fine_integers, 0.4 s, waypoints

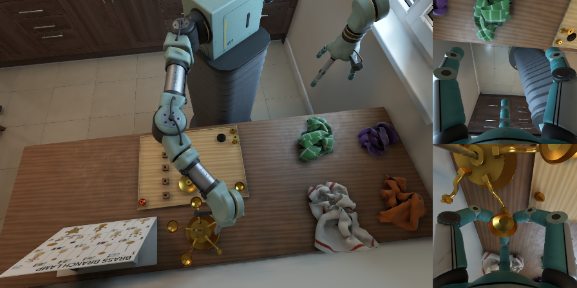R 585 -504 177, 2 -5 -100, -38 92 -5, 36, tips 0 -30 132, 21 11 132, -22 11 132. L 471 113 397, 0 0 -100, 0 -100 0, 142, tips 0 82 147, 71 -41 147, -71 -41 147. Base. Camera 623 -553 1010, -31 25 -92, 66 75 -2
58481,-50442,17687,-6089,30677,-819,3604,0,-2974,13197,2124,1118,13181,-2153,1132,13224,47101,11253,39668,-31399,-17,29,14210,0,8202,14656,7110,-4105,14652,-7110,-4105,14652,0,0,0

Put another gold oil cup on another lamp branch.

58542,-50465,15980,-6093,30637,-975,2125,0,-2691,13071,1803,988,13056,-1757,853,13024,47144,11270,39648,-31410,-21,16,14210,0,8202,14656,7110,-4105,14652,-7110,-4105,14652,1,1,0
